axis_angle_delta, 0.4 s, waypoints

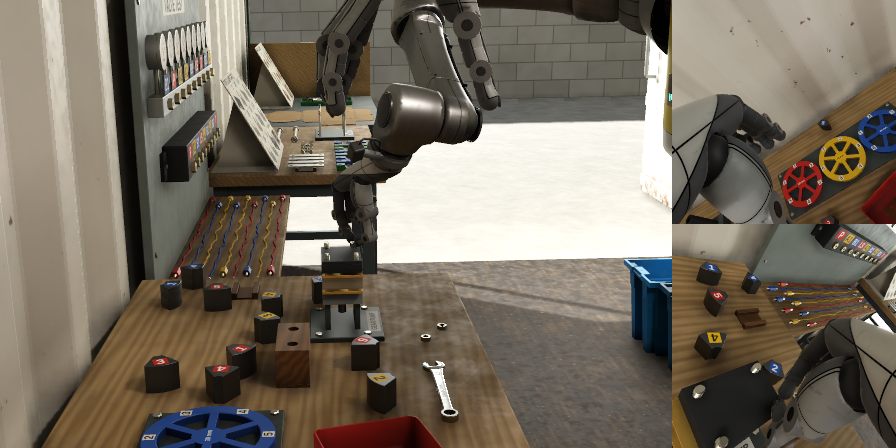R 526 -254 976, 0 0 -100, 54 -84 0, 0, tips 18 39 122, 19 62 124, 7 48 74, -11 45 66. L 499 343 1266, 0 0 -100, -100 0 0, 104, tips 9 10 133, 25 -112 135, 6 -113 135, -11 -113 131. Base. Camera 571 1071 1349, -1 -97 -25, -100 2 -2

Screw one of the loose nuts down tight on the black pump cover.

right position: 0.0 0.0 -0.1; rotation: -0.49 0.56 0.67 0.2; gripper: 0.2; thumb: 0.0 -0.2 0.0; index: 0.0 0.2 0.0; middle: 0.0 0.0 0.1; ring: 0.0 0.0 0.1
left position: 0.0 0.0 0.0
base: 0.0 0.0 0.0
